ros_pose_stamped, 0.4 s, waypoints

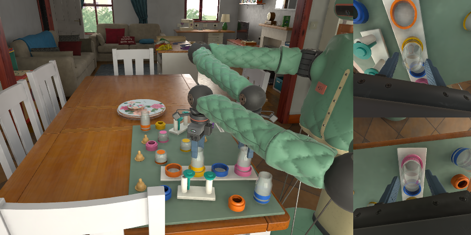R 545 104 896, -1 0 -100, -7 100 0, 58. L 722 77 896, 0 0 -100, -59 -81 0, 58. Base. Camera 958 870 1393, -17 -90 -40, -98 19 1
right_pose: {position: {x: 0.5450, y: 0.1037, z: 0.8955}, orientation: {x: 0.034, y: -0.999, z: 0.001, w: 0.003}}
right_gripper: {position: 0.0580}
left_pose: {position: {x: 0.7220, y: 0.0768, z: 0.8961}, orientation: {x: -0.952, y: 0.307, z: 0.001, w: 0.001}}
left_gripper: {position: 0.0579}
base: {forward: 0.0000, left: 0.0000, turn_left: 0.000}

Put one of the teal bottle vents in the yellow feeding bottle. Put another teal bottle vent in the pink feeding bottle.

right_pose: {position: {x: 0.5486, y: 0.0963, z: 0.9248}, orientation: {x: -0.011, y: -1.000, z: 0.002, w: 0.002}}
right_gripper: {position: 0.0550}
left_pose: {position: {x: 0.7218, y: 0.0854, z: 0.9251}, orientation: {x: -0.985, y: 0.171, z: 0.002, w: 0.000}}
left_gripper: {position: 0.0549}
